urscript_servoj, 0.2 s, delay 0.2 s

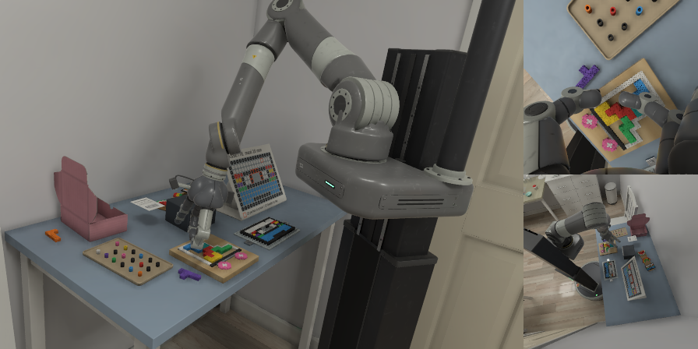R joints 85 57 46 141 72 -29 -18, 367 -166 66, 23 9 -97, -7 -99 -10, 22, tips 0 -25 158, 30 123 159, 0 21 159, -30 119 162. Torso joints 856. Base. Camera 564 683 527, -37 -88 -29, -93 35 13
servoj([1.4822, 0.9883, 0.7958, 2.4628, 1.2633, -0.5144, -0.3098])
rq_move(218)
set_thumb([0.000, -0.025, 0.158])
set_index([0.030, 0.123, 0.159])
set_middle([0.000, 0.021, 0.159])
set_ring([-0.030, 0.119, 0.162])
set_torso([0.856])
set_base([0.000, 0.000, 0.0000])

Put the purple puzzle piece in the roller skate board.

servoj([1.3210, 0.9675, 0.8457, 2.4359, 1.5459, -0.7092, 0.3212])
rq_move(229)
set_thumb([0.000, -0.022, 0.158])
set_index([0.030, 0.125, 0.157])
set_middle([0.000, 0.018, 0.160])
set_ring([-0.030, 0.124, 0.157])
set_base([0.000, 0.000, -0.0001])
